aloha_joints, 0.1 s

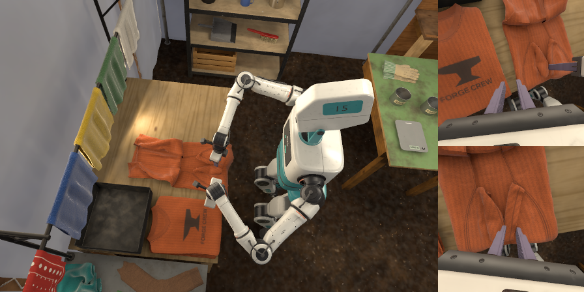R joints 100 12 -115 91 -79 67 95, 445 -24 836, 0 0 -100, -34 -94 0, 28. L joints 64 48 -54 105 -97 96 41, 469 193 916, 7 -24 -97, -19 -96 22, 31. Torso joints 336. Base. Camera 476 631 2304, -2 -46 -89, -100 -7 6
[1.114, 0.836, -0.950, 1.840, -1.699, 1.669, 0.708, 0.24, 1.752, 0.208, -2.008, 1.589, -1.384, 1.174, 1.653, 0.22, 0.336, 0.000, 0.000, 0.000]

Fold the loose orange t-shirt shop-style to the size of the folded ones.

[1.114, 0.836, -0.950, 1.840, -1.699, 1.669, 0.708, 0.24, 1.739, 0.207, -2.017, 1.588, -1.396, 1.162, 1.656, 0.22, 0.335, 0.000, 0.000, 0.000]
